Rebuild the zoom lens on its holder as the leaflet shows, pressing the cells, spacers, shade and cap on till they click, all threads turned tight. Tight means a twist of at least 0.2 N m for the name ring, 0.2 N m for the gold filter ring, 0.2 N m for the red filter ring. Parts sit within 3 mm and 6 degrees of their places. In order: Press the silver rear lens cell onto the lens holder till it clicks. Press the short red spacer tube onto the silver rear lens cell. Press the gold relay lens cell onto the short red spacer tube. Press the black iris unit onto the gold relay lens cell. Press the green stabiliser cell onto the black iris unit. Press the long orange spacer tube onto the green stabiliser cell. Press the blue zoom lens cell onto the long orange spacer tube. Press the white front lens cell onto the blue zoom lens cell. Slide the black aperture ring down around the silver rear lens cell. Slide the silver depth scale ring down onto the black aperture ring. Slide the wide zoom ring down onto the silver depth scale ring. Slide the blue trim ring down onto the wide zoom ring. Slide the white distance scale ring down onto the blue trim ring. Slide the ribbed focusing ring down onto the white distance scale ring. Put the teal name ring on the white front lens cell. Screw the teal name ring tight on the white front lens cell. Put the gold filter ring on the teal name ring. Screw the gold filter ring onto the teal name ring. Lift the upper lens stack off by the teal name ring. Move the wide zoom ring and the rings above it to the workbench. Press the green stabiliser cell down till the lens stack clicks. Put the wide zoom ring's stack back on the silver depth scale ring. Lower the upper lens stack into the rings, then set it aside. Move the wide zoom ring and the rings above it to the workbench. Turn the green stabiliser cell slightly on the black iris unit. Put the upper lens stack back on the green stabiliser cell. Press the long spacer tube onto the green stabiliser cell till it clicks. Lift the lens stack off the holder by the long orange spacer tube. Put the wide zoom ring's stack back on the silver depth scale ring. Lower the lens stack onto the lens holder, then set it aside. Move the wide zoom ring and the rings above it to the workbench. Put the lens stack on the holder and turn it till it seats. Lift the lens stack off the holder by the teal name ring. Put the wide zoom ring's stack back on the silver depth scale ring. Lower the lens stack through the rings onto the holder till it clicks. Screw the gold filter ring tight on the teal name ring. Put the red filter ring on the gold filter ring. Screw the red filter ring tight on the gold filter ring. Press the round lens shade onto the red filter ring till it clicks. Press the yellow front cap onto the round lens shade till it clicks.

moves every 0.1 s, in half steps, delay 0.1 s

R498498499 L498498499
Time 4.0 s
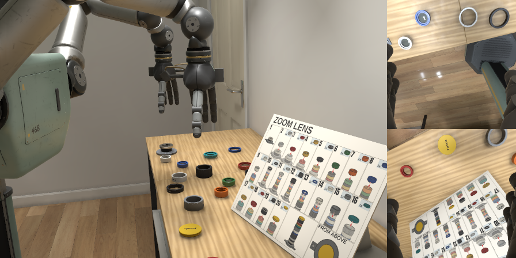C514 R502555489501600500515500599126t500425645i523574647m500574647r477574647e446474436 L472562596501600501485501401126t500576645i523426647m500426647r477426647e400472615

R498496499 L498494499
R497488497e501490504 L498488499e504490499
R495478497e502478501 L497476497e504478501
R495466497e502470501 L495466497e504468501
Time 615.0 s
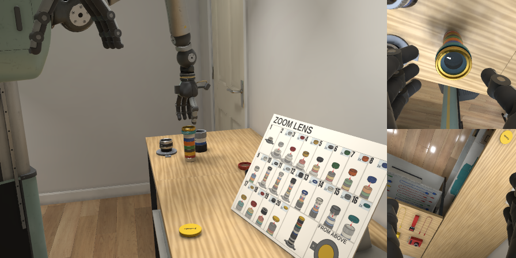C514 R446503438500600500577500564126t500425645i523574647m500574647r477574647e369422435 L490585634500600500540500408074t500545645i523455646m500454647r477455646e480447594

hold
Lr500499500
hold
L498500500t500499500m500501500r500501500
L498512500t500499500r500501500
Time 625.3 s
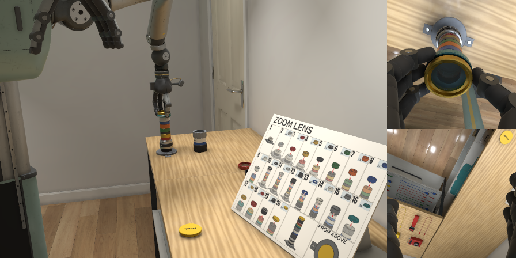C514 R446503438501600500577500564126t500425645i523574647m500574647r477574647e369423435 L464584662500600500539500408049t500531644i523473646m500464646r477472646e475460608

L496496499
hold
hold
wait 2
L498498500
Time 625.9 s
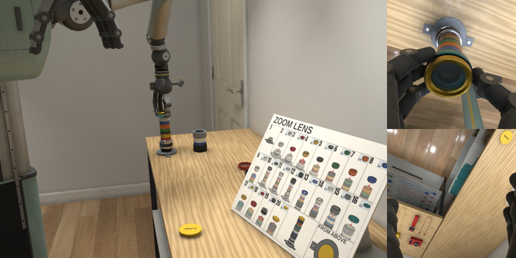C514 R446503438501600500577500564126t500425645i523574647m500574647r477574647e369423435 L464584662500600500539500408049t500531644i523473646m500464646r477472646e475460608

L498502500
L496504499
L498496499
L498494499
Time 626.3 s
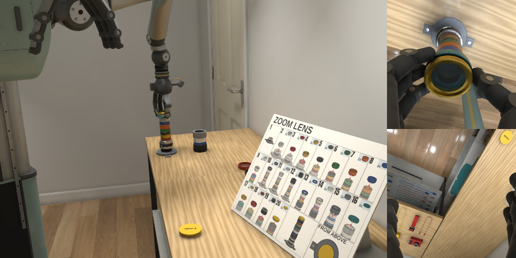C514 R446502438501600500577500564126t500425645i523574647m500574647r477574647e369423435 L464585662500600500539500408049t500531644i523473646m500464646r477471646e475461608

hold
hold
hold
hold
L495494503
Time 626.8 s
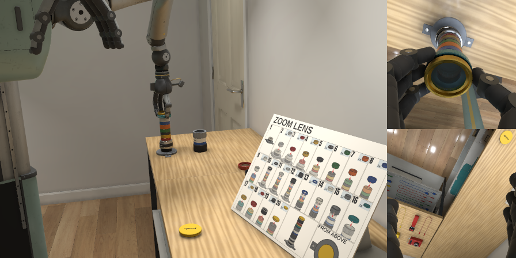C514 R446503438500600500577500564126t500425645i523574647m500574647r477574647e369423435 L464585662500600500539500408049t500531644i523473646m500464646r477472646e475460608

L495494505500498500500
hold
hold
hold
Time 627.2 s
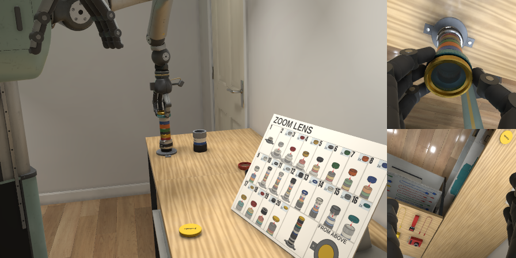C514 R446503438501600500577500564126t500425645i523574647m500574647r477574647e369423435 L464584662500600500540500408049t500531644i523473646m500464646r477472646e475461608

L496498501
L496500501
hold
L498500500
hold
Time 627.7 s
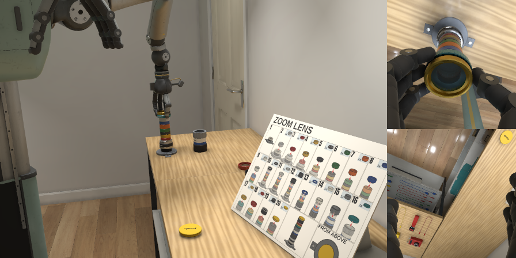C514 R446503438501600500577500564126t500425645i523574647m500574647r477574647e369423435 L464585662500600500540500408049t500531644i523473646m500464646r477472646e475461608

hold
hold
L496500501
L494500501
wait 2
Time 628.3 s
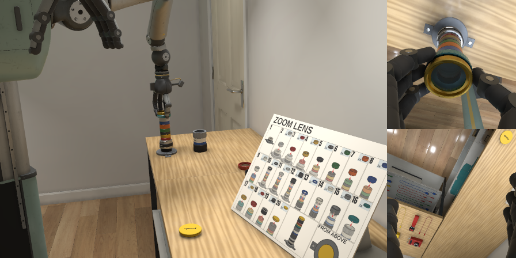C514 R446503438501600500577500564126t500425645i523574647m500574647r477574647e369423435 L464585663500600500540500408049t500531644i523473646m500464646r477472646e475461608

L496502499
L498502499
hold
L498500500
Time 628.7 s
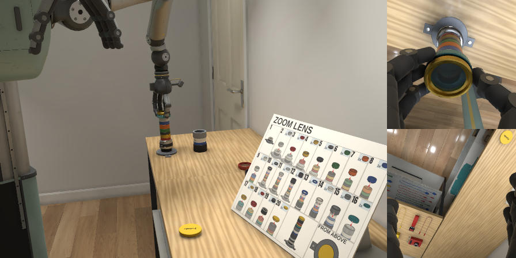C514 R446503438501600500577500564126t500425645i523574647m500574647r477574647e369423435 L464585662500600500540500408049t500531644i523473646m500464646r477472646e475461608

L498500500
hold
L499500502
hold
L496502501
hold
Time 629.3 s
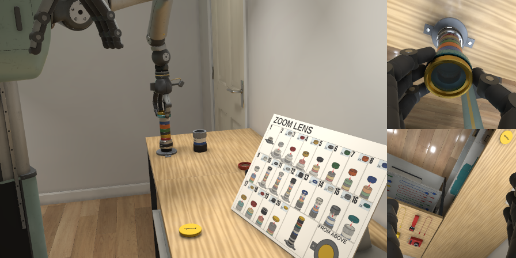C514 R446503438501600500577500564126t500425645i523574647m500574647r477574647e369423435 L464585662500600500540500408049t500531644i523473646m500464646r477472646e475461608

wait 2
L496496501
L496492501
L496492501
L498490499
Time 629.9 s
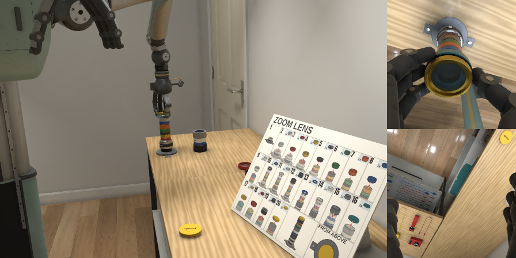C514 R446503438500600500577500564126t500425645i523574647m500574647r477574647e369423435 L464584662500600500540500408049t500531644i523473646m500464646r477472646e475461608

hold
hold
Lm500519496r500514497
hold
